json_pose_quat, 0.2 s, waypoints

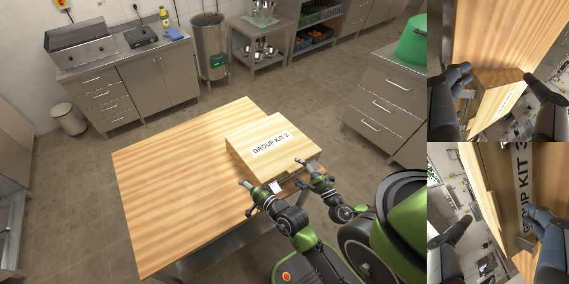R 428 -16 119, 91 1 -41, -40 14 -90, 89, tips 0 -54 146, 12 53 147, -12 52 147. L 429 239 161, 62 0 -79, 76 26 60, 90, tips 0 54 146, 12 -53 147, -12 -53 147. Base. Camera 120 471 952, 61 -22 -76, -46 -88 -11
{"right": {"position": [0.428, -0.016, 0.119], "rotation": [0.415, -0.551, 0.632, -0.354], "gripper": 0.089, "thumb": [0.000, -0.054, 0.146], "index": [0.012, 0.053, 0.147], "middle": [-0.012, 0.052, 0.147]}, "left": {"position": [0.429, 0.239, 0.161], "rotation": [0.258, 0.575, 0.750, 0.200], "gripper": 0.090, "thumb": [0.000, 0.054, 0.146], "index": [0.012, -0.053, 0.147], "middle": [-0.012, -0.053, 0.147]}, "base": [0.000, 0.000, 0.000]}

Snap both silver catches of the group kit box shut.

{"right": {"position": [0.406, -0.019, 0.128], "gripper": 0.090, "thumb": [0.000, -0.055, 0.146], "middle": [-0.012, 0.053, 0.147]}, "left": {"position": [0.428, 0.236, 0.160], "rotation": [0.263, 0.574, 0.748, 0.207]}}
